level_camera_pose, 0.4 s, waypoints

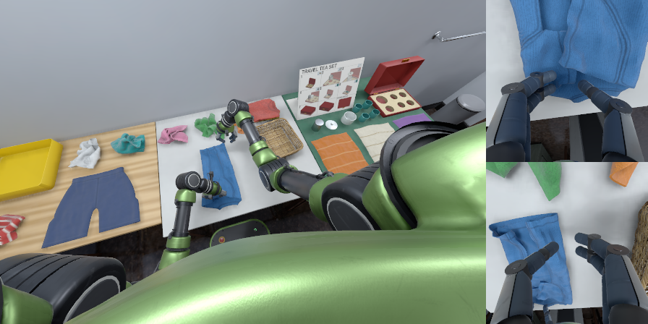R -88 786 518, 0 100 0, 96 0 27, 24, tips 0 -21 145, 12 20 147, -12 20 147. L -140 832 214, 0 100 1, 100 0 -1, 33, tips 0 26 146, 12 -24 147, -12 -25 147. Base. Camera 1658, 0 90 44, 100 0 0
R478696380500600500596500527024t500500500i500500500m500500500 L465708303500600501600500499033t500500500i500500500m500500500 B500500500

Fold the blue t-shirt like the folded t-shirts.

Rt500499500 L465714303500600501600500502031t500499500
